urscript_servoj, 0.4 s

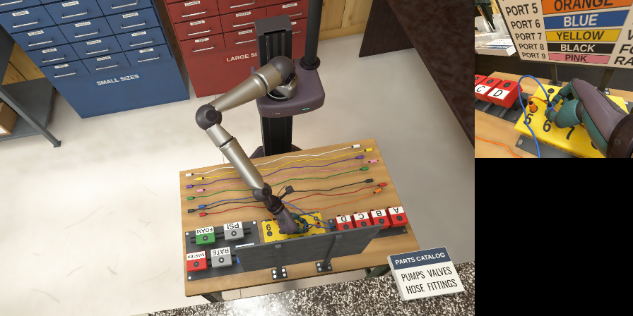R joints 60 88 54 92 -4 7 -36, 592 -3 81, 1 66 -75, 100 1 2, 1, tips 20 36 124, 17 59 126, 7 45 63, -10 43 57, -22 42 51. Torso joints 856. Base. Camera 1012 -174 1408, -51 -4 -86, 12 99 -12
servoj([1.0414, 1.5436, 0.9452, 1.6142, -0.0744, 0.1248, -0.6335])
rq_move(252)
set_thumb([0.020, 0.036, 0.124])
set_index([0.017, 0.059, 0.126])
set_middle([0.007, 0.045, 0.063])
set_ring([-0.010, 0.043, 0.057])
set_little([-0.022, 0.042, 0.051])
set_torso([0.856])
set_base([0.000, 0.000, 0.0000])

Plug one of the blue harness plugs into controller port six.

servoj([1.0368, 1.5643, 0.9338, 1.6038, -0.0823, 0.1204, -0.6427])
rq_move(255)
set_thumb([0.019, 0.065, 0.111])
set_index([0.021, 0.028, 0.110])
set_middle([0.007, 0.045, 0.064])
set_little([-0.021, 0.042, 0.051])
set_torso([0.855])
